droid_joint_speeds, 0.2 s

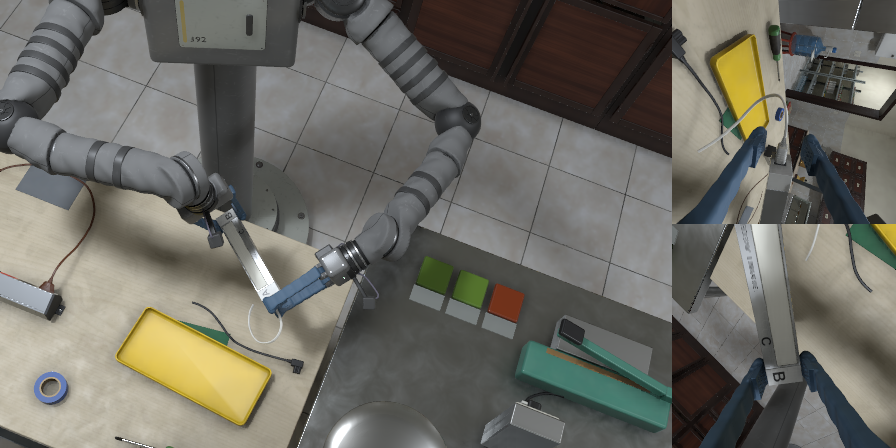R joints 89 24 -82 97 -107 101 -166, 471 17 178, -17 30 -94, 45 -82 -34, 39. L joints 53 49 -57 94 -79 40 -146, 650 116 167, 44 -83 -33, 18 -28 94, 44. Camera 1178 53 1616, -44 11 -89, 4 99 11

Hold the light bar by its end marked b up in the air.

[0.00, 0.00, 0.00, 0.00, 0.00, 0.00, 0.00, 0.76, 0.01, 0.00, 0.00, 0.00, 0.00, 0.01, 0.00, 0.97]
